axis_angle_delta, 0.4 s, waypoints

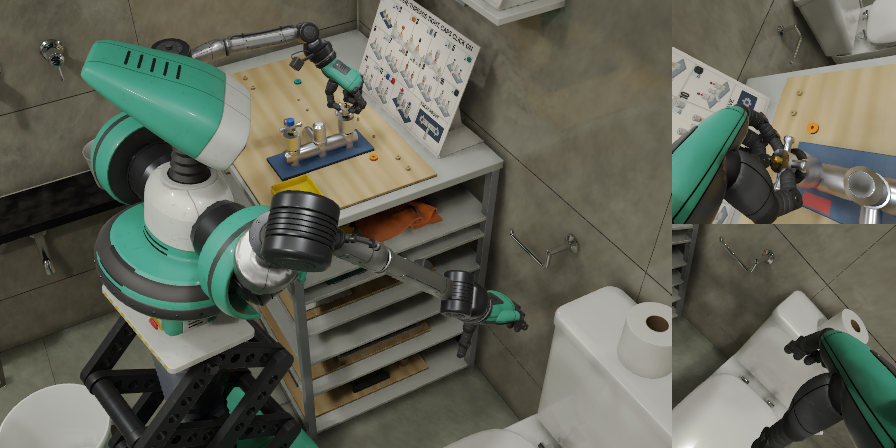R 361 -468 933, 0 0 -100, 100 0 0, 96, tips 15 -12 123, 21 106 124, 4 106 125, -13 107 122, -28 104 102. L 621 238 952, 0 0 -100, -47 88 0, 10, tips 18 -29 107, 18 -64 108, 6 -44 66, -10 -40 58, -21 -40 53. Base. Camera -407 -1041 2045, 45 59 -67, 77 -63 -4

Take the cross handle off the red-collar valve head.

left position: 0.0 0.0 1.7; gripper: 0.0; thumb: 0.0 -0.6 -0.3; index: 0.2 0.9 -0.4; middle: 0.0 -0.1 -0.3; ring: -0.1 -0.1 -0.2; little: 0.0 -0.1 -0.1
base: 0.0 0.0 0.0
